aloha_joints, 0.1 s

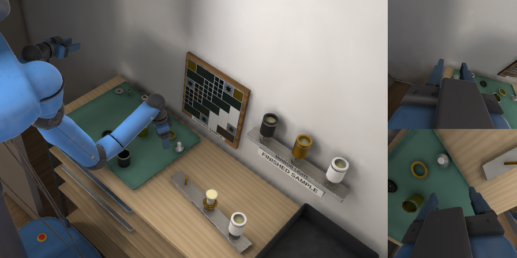R joints 1 17 93 -4 -102 24, 562 -239 127, 13 -7 -99, -44 -90 1, 78. L joints 8 -11 142 1 -60 -1, 518 273 360, 94 12 -32, 12 -99 0, 42. Torso joints 808. Base. Camera -368 -1126 1573, 54 42 -73, 68 -73 8
[0.137, -0.193, 2.486, 0.016, -1.043, -0.012, 0.44, 0.016, 0.293, 1.624, -0.073, -1.781, 0.415, 0.83, 0.808, 0.000, 0.000, 0.000]

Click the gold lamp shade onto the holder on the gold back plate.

[0.138, -0.193, 2.486, 0.018, -1.043, -0.014, 0.44, -0.095, 0.321, 1.567, -0.071, -1.753, 0.473, 0.83, 0.808, 0.000, 0.000, 0.000]
